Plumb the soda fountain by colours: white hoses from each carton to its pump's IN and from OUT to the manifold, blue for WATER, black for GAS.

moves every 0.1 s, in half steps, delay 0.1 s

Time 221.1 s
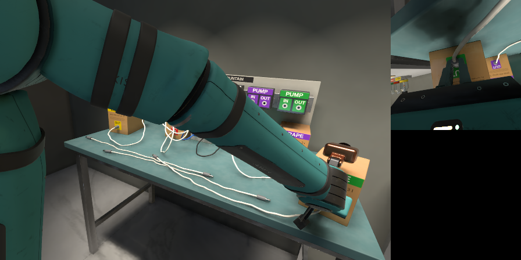C518 R601594374555562556429500570013

R503496507537496533500
R505496507552496550500
R507496507548498547500
R507496507519502518500
R506496509487502481500
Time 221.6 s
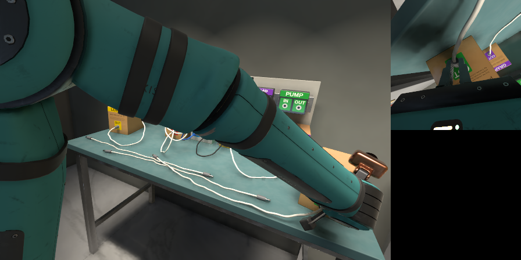C518 R601594374537558572432464564013

R506496509462504454500
R502496509455500447500
R503496507466500461500
R503496507484498479500
hold
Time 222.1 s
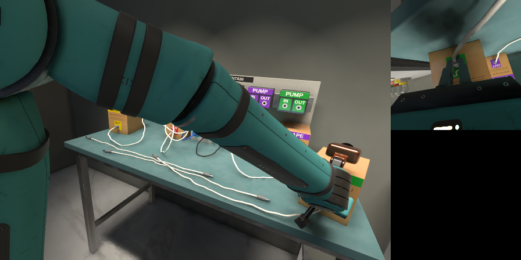C518 R601594375554563557429498570013

hold
hold
R503496507518500515500
R503496507535500533500
R504496509550500548500
R505496507551500546500
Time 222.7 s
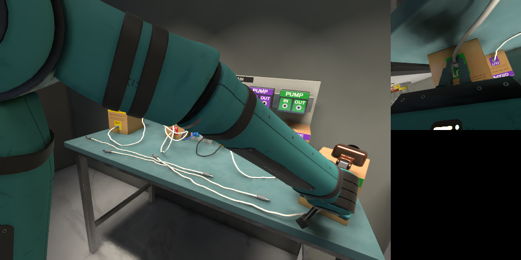C518 R601594375544561566430478568013

R507496507521502518500
R506496509487502483500
R506496509461502456500
R504496509455500447500
R503496507467498459500
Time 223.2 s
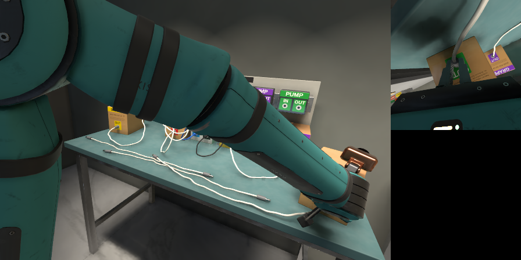C518 R602594375547562563430483569013

hold
R501496504496498491500
hold
R503496505
hold
R503496507511500506500
R503496507526500523500
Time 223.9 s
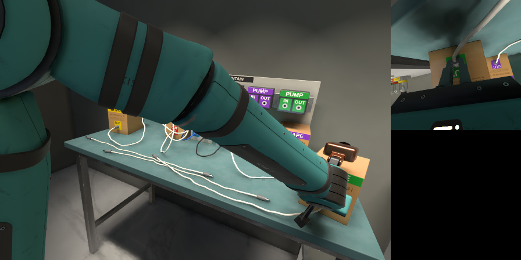C518 R602594376554562556429499570013

R502496509543500540500
R504496509554500551500
hold
R506496509504500501500
R506498509471502468500
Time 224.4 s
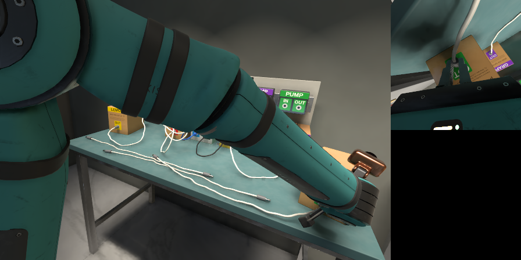C518 R602594376538558571433465565013

R506498509454500449500
R504496509460500452500
R503496507475498469500
hold
hold
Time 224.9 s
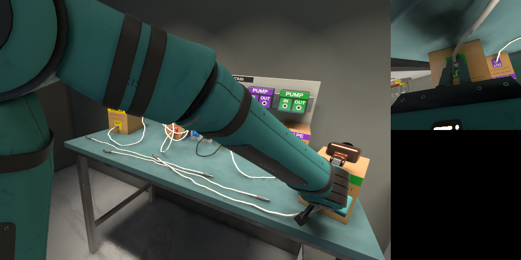C518 R602594376554562556429498571013

hold
hold
R500496502501498496513
R496494499
R486488487500500498500
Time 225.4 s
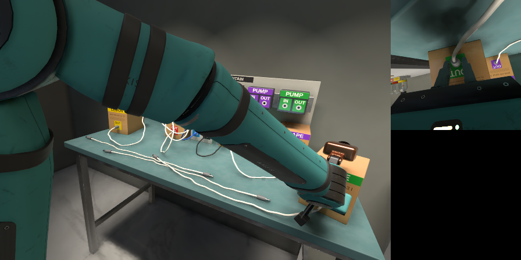C518 R603594377555562556429500570026

R472472477
R454456471500502502500
R441450479497504504500
R439456509493508507500
R445470543490512510500
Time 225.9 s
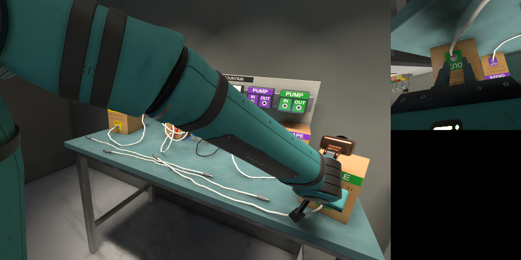C518 R594586373555564554430500571026

R455482567488516512500
R458486576487518514500
R457484578487518514500
R461486568490516512500
R470488555492512509500
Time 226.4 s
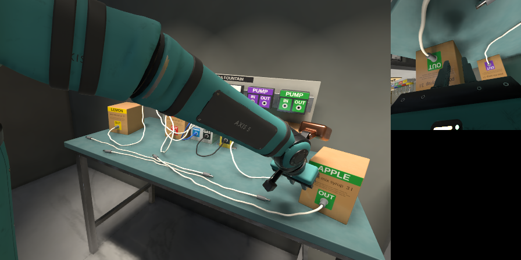C518 R586584387554573543438500578026

R480492533497508506500
hold
hold
hold
hold
R479494506500494500500
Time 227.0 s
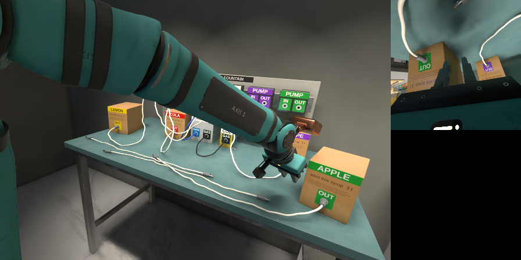C518 R583583393553575538442500581026

R453492514500486498500
R416492525502474498500
R386496534503464496500
R360500543505454497500
R345502549505448497500
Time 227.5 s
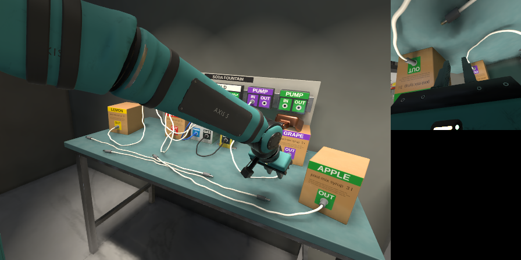C518 R569583397548574547430500572026

R334504553505446497500
R331504554507444497500
R329504556507444497500
R329504556508442499500
R327504556508442499500
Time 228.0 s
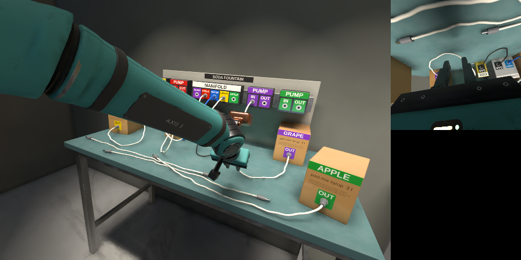C518 R535584409529571564408501540026

R329506556508442501500
R329504556508444501500
R329506558506444501500
R329504558506442501500
R331506558508442503500
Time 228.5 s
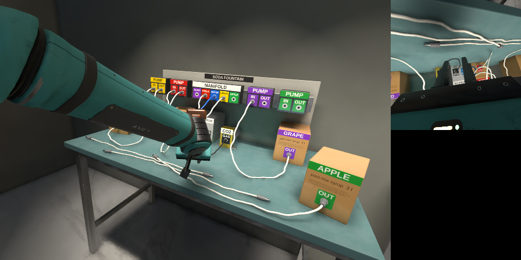C518 R496586422499568573400501497026

R334506563508442503500
R339508570507442505500
R350508586506442503500
R371512602505442505500
R416512615505450505500
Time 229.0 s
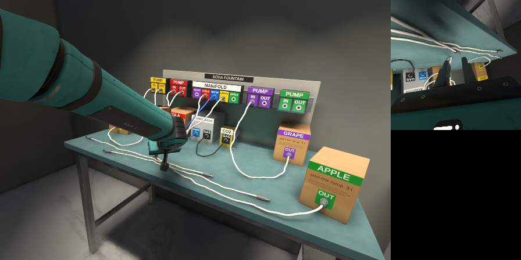C518 R467588436471565570408501461026

R462512617503462505500
R500510600504476503500
R517506574502486502500
R515502541
R509500518
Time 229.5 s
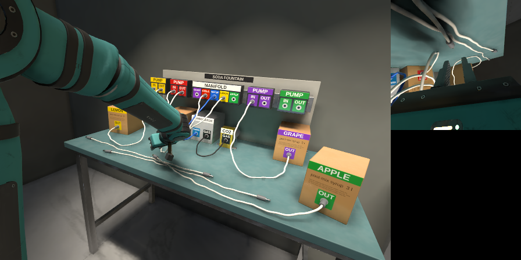C518 R461590457455563563419500442026

hold
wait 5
R500498498
hold
hold
R498510500500498500494
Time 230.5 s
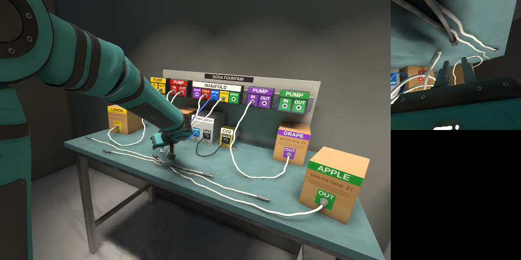C518 R462591458454563563419500441026

R493526503500496500500
R491544504500494500500
R489554504500494500500
R492552501
R496542499
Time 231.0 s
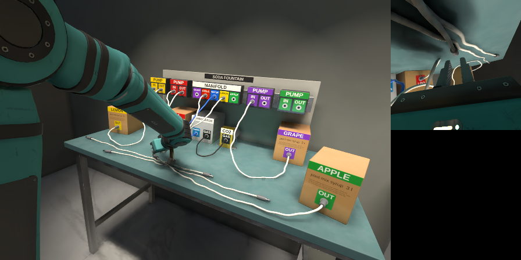C518 R461599459452563561421500439020

R498524498
hold
R498504500
hold
hold
R498504500500498498480
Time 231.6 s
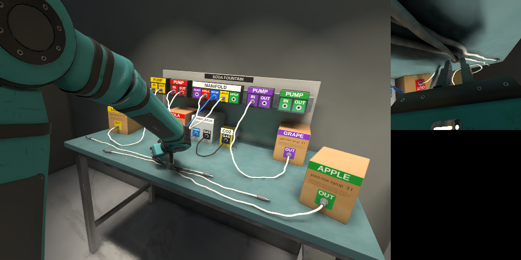C518 R461602459452563561421500439020

hold
R500504500
hold
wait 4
R492492486503502494500
R485480469508502489500
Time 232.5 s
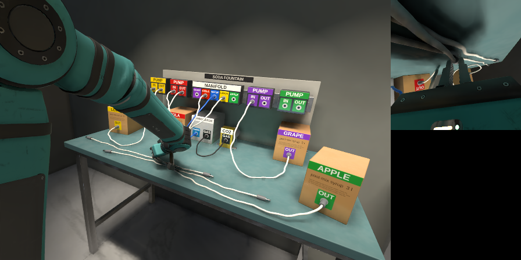C518 R460602459451563561422500438013

R488454443511506482500
R502428423514512478500
R539410418511522482500
R576406420508532487500
R610408433503538494500
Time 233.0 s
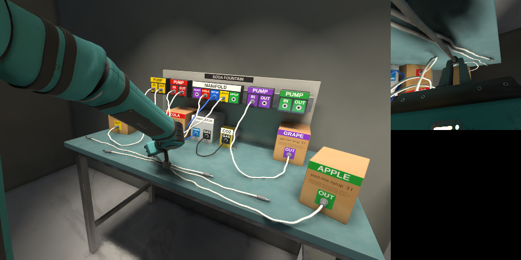C518 R462590446464562570418514445013

R629412442500540498500
R641416453500542502500
R645420462499542504500
R650422471499542506500
R652424481497542506500
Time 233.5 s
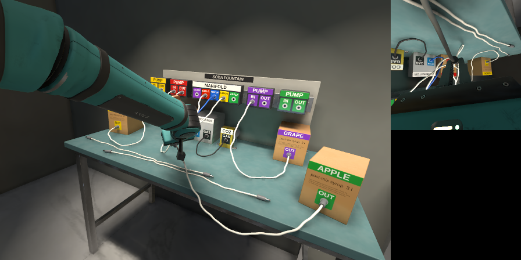C518 R489573435485562577405514471013

R656426492497542506500
R656428502499540506500
R657430510501538506500
R657430519501538504500
R656432525501536504500
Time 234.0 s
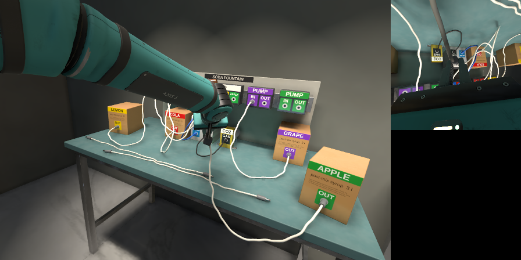C518 R518559434502563578400509496013

R657434531501536504500
R656436539501534504500
R655438543501534504500
R652440546501532504500
R654442549503532505500
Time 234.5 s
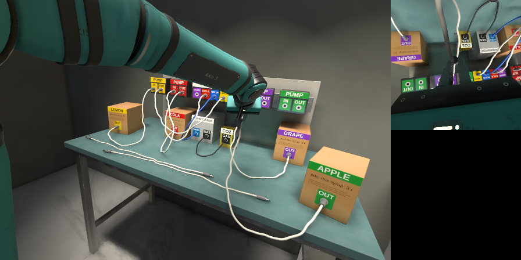C518 R554545442520563575403504523013

R653446551503532505500
R651452552504530503500
R641462552502528502500
R626472554502522500500
R599488549502516500500
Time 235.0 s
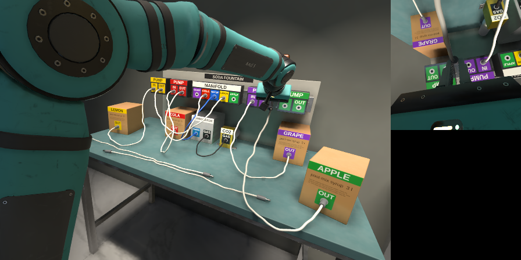C518 R582536451532563571409501541013

R570500539
R536504523
R515500509
hold
hold
